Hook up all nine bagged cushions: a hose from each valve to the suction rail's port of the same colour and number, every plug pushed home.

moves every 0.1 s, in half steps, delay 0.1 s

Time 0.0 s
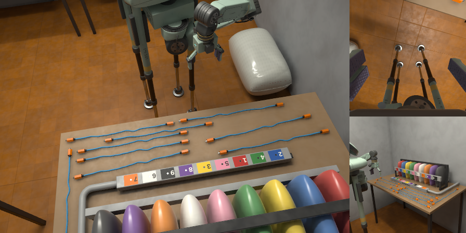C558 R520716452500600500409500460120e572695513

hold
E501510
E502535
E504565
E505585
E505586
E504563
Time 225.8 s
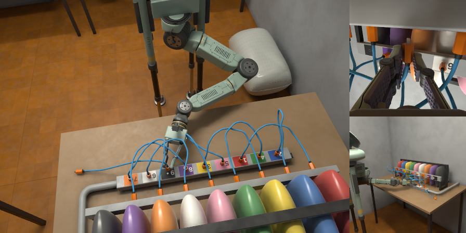C558 R480749350473510404596503473017e569745462

hold
hold
hold
R500502498
R498504498
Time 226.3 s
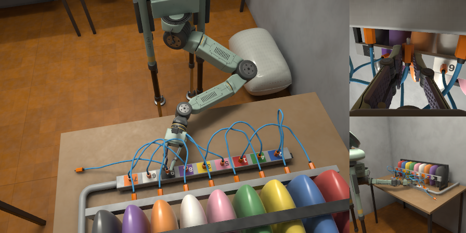C558 R480749349474510404596503474017e569745462

R498508498
R498508498
R500508498
R500510500
R500512500
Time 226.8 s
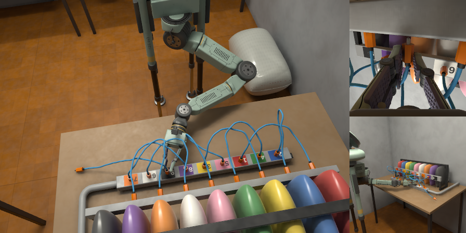C558 R480751349474510404596502474017e568747462

R500512500
R500512500
R500516500
R500518500
R500520498502500498500
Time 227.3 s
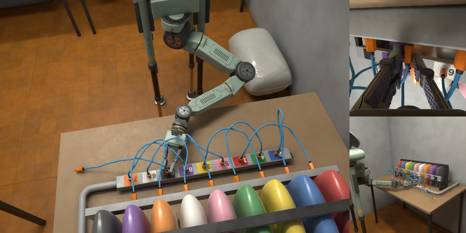C558 R480753349474508404596502474016e567750464

R500524498
R500526498
R500528498
hold
R500518498
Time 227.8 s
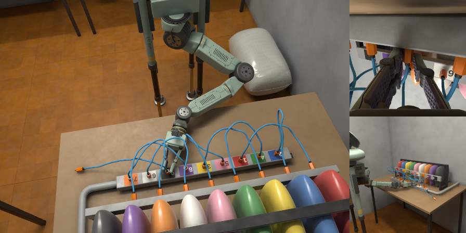C558 R480755349474507404596501474016e566752465

R500514498
R500508498
R500504498
R500498498
hold
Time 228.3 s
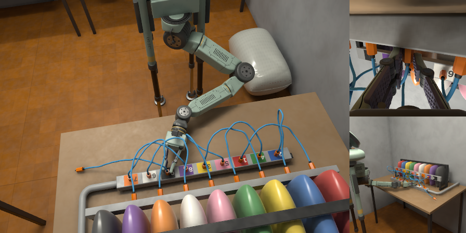C558 R480755349473508404596502474016e567750464

hold
hold
R500498498500500500513
hold
hold
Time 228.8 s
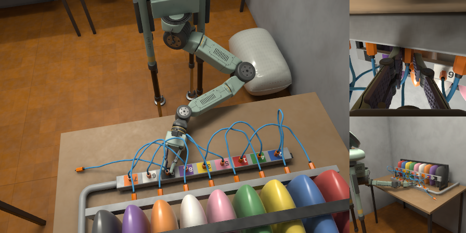C558 R480754349473510404596502474021e567749463

hold
hold
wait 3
R500502502
hold
hold
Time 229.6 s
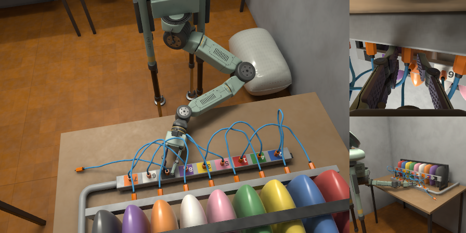C558 R480754349473510404596502473030e567749463

R508494528e506506525
R513488557e517498547
R518480580506500499500e532466554
R511476583517502497500e539428536
R485474554534504491500e531370468
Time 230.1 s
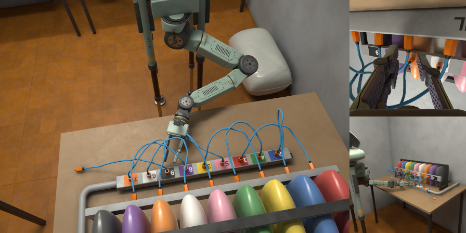C558 R483751364473515405596502473030e574742473

R458472520551506486500e509316402
R441472503559506483500
R441474503561506483500
R439470505561506483500e433326413
R435470502561506483500
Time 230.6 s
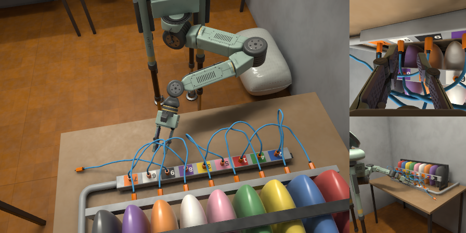C558 R469744367475563426595503470030e567695448

R428472497561506485500e408410417
R418472493563504488500e400468401
R412480496561486497500
R410486496560458507500
R408494490553436510500
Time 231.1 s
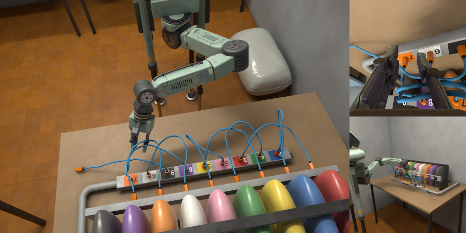C558 R450737366482592465597511478030e546683429

R405500485547424509500e376494436
R397504484541416508500e369494447
R394506481536412506500e369500459
R388506479530408505500e363504469
R382506476524404502500
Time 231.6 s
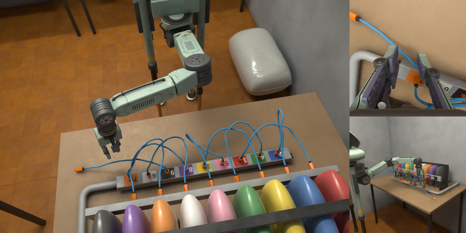C558 R420738361489599496578511562030e504683411

R378508477518406501500
R378512477512410500500e354522502
R388536477508416499500e365530511
R404562479506426501500e384544514
R440574485502454500500e428548509
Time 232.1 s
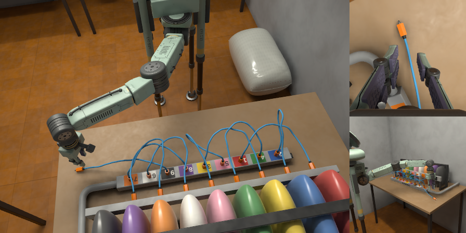C558 R390745356490599502510499600030e466691411

R473566490498480500500e473534502
R495542493
R501520496498500502500
hold
hold
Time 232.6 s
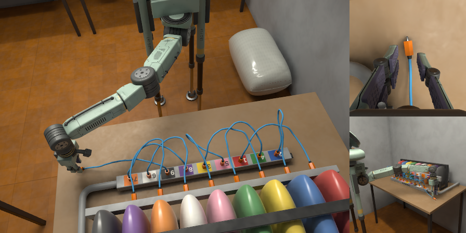C558 R386755355490599501501499600030e462696412

R502504500499496494500
R502512502500490486500
R501520504501484480500
R503526505501482478500
R503532505500488484500
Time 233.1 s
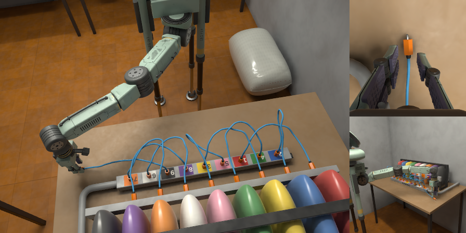C558 R387758355502600501491499600030e453699415

R502540502500492490500
R502534500
R500520500
R500508500
hold
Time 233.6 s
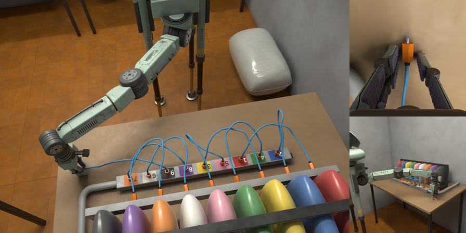C558 R387765356507600501487500599030e450703416

hold
hold
R500500500500500500470
hold
hold
hold
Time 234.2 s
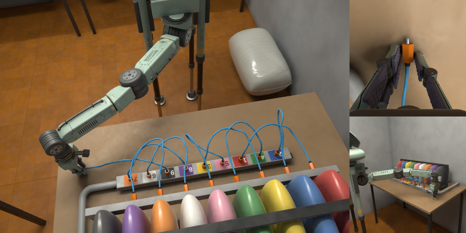C558 R387765356507600501487500599020e449703416

hold
hold
hold
hold
hold
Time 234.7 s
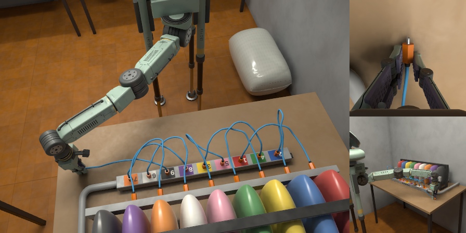C558 R387765356507600501487500599014e449703416

hold
R500474500
R500444500500496502500
R502412498497480508500e519448497
R507396495496462512500e535436495
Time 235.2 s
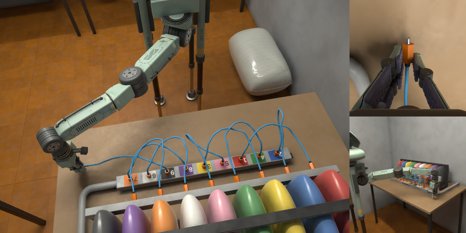C558 R387755355504600500481501598014e451697416

R512386490496452516500
R512388488497448518500
R516390486497444520500
R523392483499440522500e551444500
R539394474502438525500e559446501
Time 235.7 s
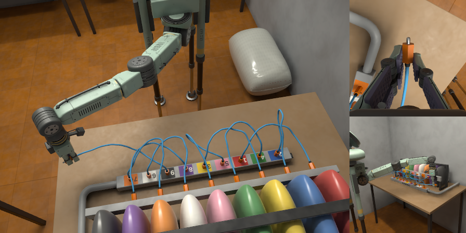C558 R390728353491599495441498581014e461684415

R552408468504438525500
R569428458508438526500
R583446450510438528500e590498484
R594464444512440528500e596514483
R593484446512444526500
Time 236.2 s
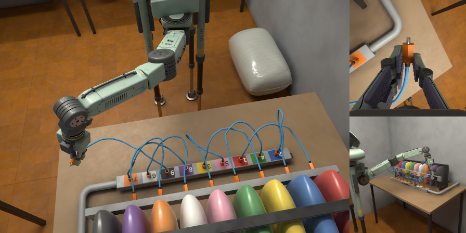C558 R410707340469595489408474530014e485676412

R591512445514446525500
R583538446514450525500
R557574456515456523500
R527596470511466518500e560550491
R511606471506480511500e534552491
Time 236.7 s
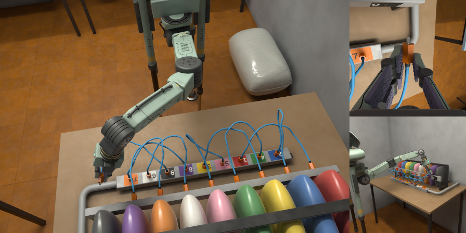C558 R427720328456588485412454486014e505686410

R507598469e506550489
R505568466
R505528468
R503504482
hold
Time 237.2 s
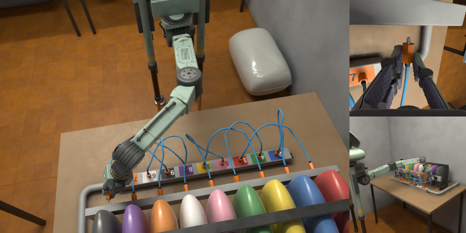C558 R429735321454588485414452483014e503694407

hold
hold
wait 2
R501498496
R499498492
R500498490
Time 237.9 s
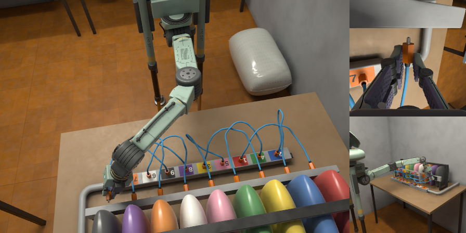C558 R429734320455588484414452483014e501694407

R500500490
R502500488
R502500488500498500500
R502500488
R500500488
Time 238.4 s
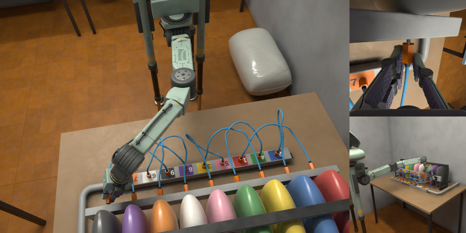C558 R429734317454588484414452483014e496695407

R502500486
R502500484
R503500482
R503500482
R503500482
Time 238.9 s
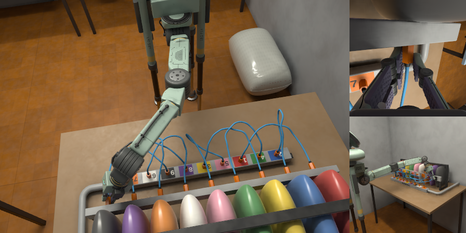C558 R429734316455588486414453482014e492695407

R502500486
hold
hold
R502500490
R501500494
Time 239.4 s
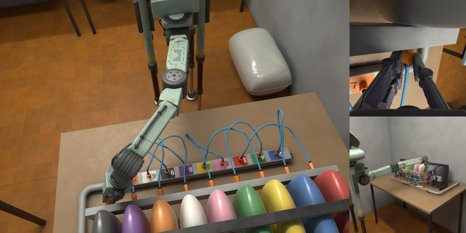C558 R429734315455588485414453482014e490695407

R500500498
R502500502
hold
hold
hold
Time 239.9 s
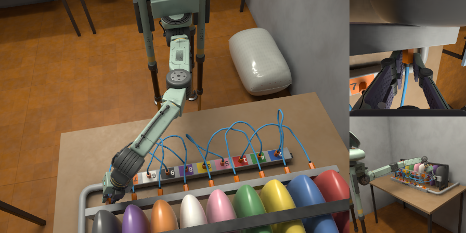C558 R429734315454588484414452483014e493695406

R500500502500500500516
hold
hold
hold
hold
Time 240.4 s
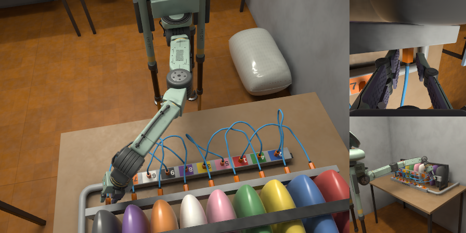C558 R429734315454587484414452483030e494695407

hold
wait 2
R514476504
R525448510498500500500
R530416515488500496500e552446516
R531398519477500492500
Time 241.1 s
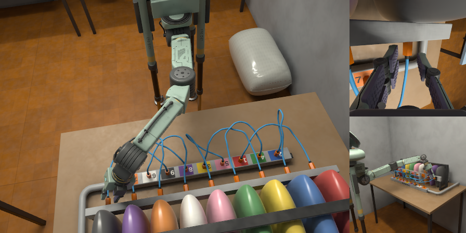C558 R433727317455587482414452483030e497693407

R536390526467500489500
R545398535463500488500e599444542
R561426550475500490500e601474540
R577456563491500493500e597492539
R588480570501500492500e595512539
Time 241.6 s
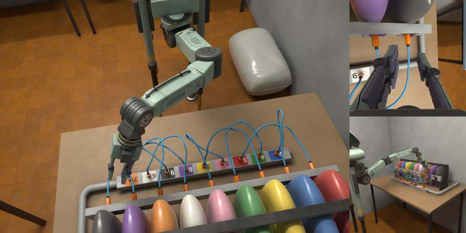C558 R448702328464584460409458495030e526678419

R592494573503500492500e591518540
R594502573505500493500e587510550
R594504573505498493500e582500559
R595502576505498491500e577498565
R595502578505500491500e572500568
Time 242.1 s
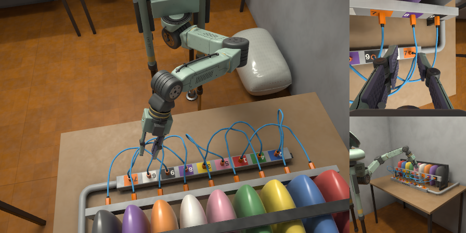C558 R473701348471587460407465493030e549679433

R595502578507500491500e568502571
R594502575507498491500e562506572
R594502575505498493500e557508576
R594502573505500493500e553510577
R596500574505500491500e547510578
